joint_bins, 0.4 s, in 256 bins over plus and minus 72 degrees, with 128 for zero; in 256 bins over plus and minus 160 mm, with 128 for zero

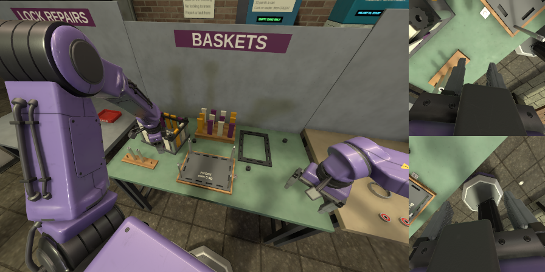R joints 141 44 45 120 95 83 -126, 425 -178 1054, 0 0 -100, -36 -93 0, 94. L joints 154 12 -25 114 13 -43 -63, 418 426 984, 1 0 -100, -71 -71 0, 40. Torso joints 787. Base. Camera 123 36 1505, 63 31 -71, 45 -90 0

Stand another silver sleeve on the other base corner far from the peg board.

128 128 128 128 128 128 128 255 126 148 114 111 121 123 115 108 128 128 128 128
